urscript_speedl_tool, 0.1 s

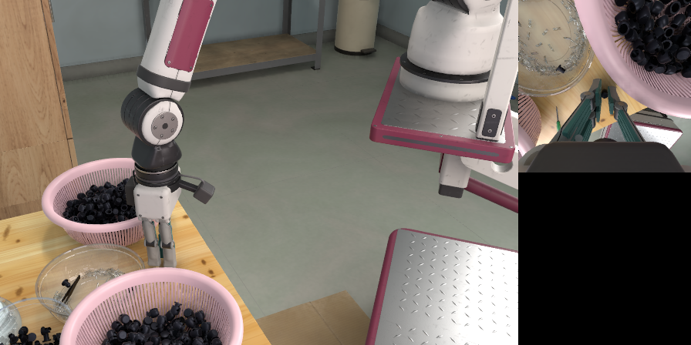R -147 580 695, -1 100 -1, 12 1 99, 10. Camera 608, 1 52 85, 100 -2 0

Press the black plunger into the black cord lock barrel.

speedl(in_tool([0.000, 0.000, 0.000, -0.03, -0.02, 0.00]), a=5)
rq_move(200)
